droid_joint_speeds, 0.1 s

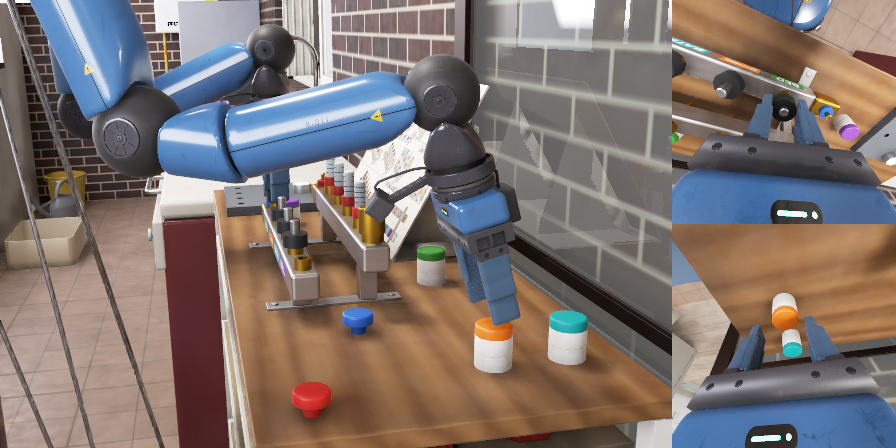R joints 22 14 90 5 -90 -21, 544 -383 977, 26 0 -97, 1 100 0, 58. L joints -19 -5 118 0 -113 29, 374 113 1002, 0 0 -100, -17 99 0, 33. Torso joints 834. Base. Camera 245 -1114 1261, 17 95 -25, 98 -19 -2

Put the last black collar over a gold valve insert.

[0.00, 0.01, -0.03, 0.00, 0.01, 0.00, 0.39, -0.01, 0.00, -0.08, 0.00, 0.08, 0.01, 1.00, -0.001, 0.000, 0.000, 0.00]
